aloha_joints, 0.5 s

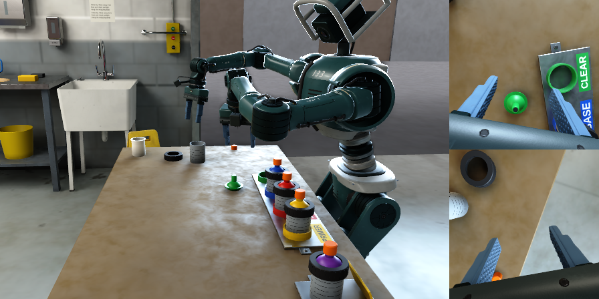R joints 111 62 -113 95 -80 76 -1, 501 -338 128, 14 10 -99, 52 -85 -1, 69. L joints 84 31 -78 116 -84 90 -27, 353 40 131, -9 -20 -98, -93 37 1, 73. Torso joints 388. Base. Camera 507 1292 490, -8 -95 -29, -100 8 1
[1.470, 0.543, -1.355, 2.031, -1.468, 1.565, -0.466, 0.66, 1.941, 1.078, -1.971, 1.653, -1.390, 1.320, -0.021, 0.63, 0.388, 0.000, 0.000, 0.000]

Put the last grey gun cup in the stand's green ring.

[1.494, 0.139, -1.433, 1.529, -1.561, 1.560, -0.570, 0.66, 1.764, 0.767, -1.890, 1.233, -1.343, 1.158, -0.076, 0.63, 0.388, 0.000, 0.000, 0.000]
